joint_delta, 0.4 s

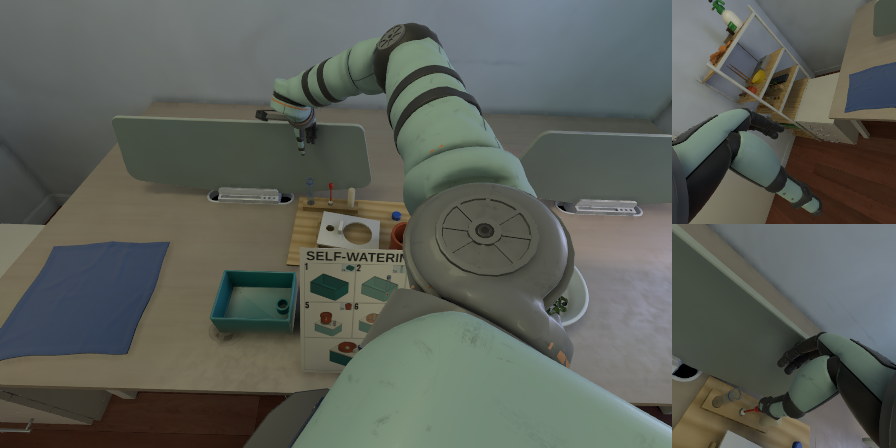R joints 83 73 -114 66 -122 63 -102, 523 -586 1006, -1 0 -100, 33 -94 -1, 43, tips 13 12 105, 18 67 106, 3 67 105. L joints -20 116 58 95 139 -102 54, 385 410 1393, 0 0 -100, -100 0 0, 81, tips 13 10 103, 18 -89 104, 3 -90 105. Torso joints 354. Base. Head -54 48. Camera 56 -64 1482, 37 -54 -75, -81 -59 3

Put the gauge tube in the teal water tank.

R369402532356533395532501t500500500i500500500m500500500 L498504499499500503500500 B500500500 E501500
